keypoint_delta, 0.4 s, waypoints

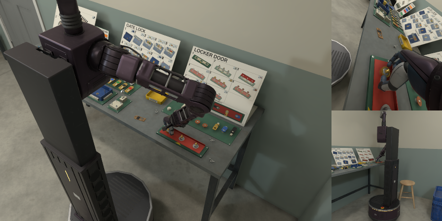R 15 979 899, 0 100 0, -42 0 91, 18, tips 15 18 91, 14 60 92, 5 37 54, -8 35 48, -19 34 43. Base. Camera 1803, 0 68 73, 100 0 0

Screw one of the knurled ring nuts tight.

R498500501518499528484499468t499500500i500500499m500500507r500499505l501499505 B500500500
